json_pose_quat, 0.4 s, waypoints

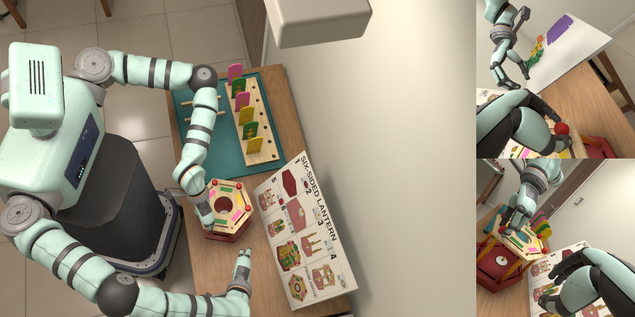R 585 -163 199, -3 32 -95, 7 94 32, 25, tips 13 21 104, 18 58 105, 3 59 105. L 451 -66 164, 0 0 -100, -71 71 0, 12, tips 12 -23 105, 13 -58 105, 6 -36 58. Base. Camera 601 -368 1439, -7 38 -92, 97 23 2
{"right": {"position": [0.585, -0.163, 0.199], "rotation": [0.019, -0.034, -0.986, -0.164], "gripper": 0.025, "thumb": [0.013, 0.021, 0.104], "index": [0.018, 0.058, 0.105], "middle": [0.003, 0.059, 0.105]}, "left": {"position": [0.451, -0.066, 0.164], "rotation": [0.002, -0.382, 0.924, 0.000], "gripper": 0.012, "thumb": [0.012, -0.023, 0.105], "index": [0.013, -0.058, 0.105], "middle": [0.006, -0.036, 0.058]}, "base": [0.000, 0.000, 0.000]}

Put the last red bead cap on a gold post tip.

{"right": {"middle": [0.004, 0.059, 0.105]}, "left": {"position": [0.452, -0.066, 0.168], "gripper": 0.017, "thumb": [0.012, -0.018, 0.105], "index": [0.013, -0.061, 0.105], "middle": [0.005, -0.036, 0.062]}}
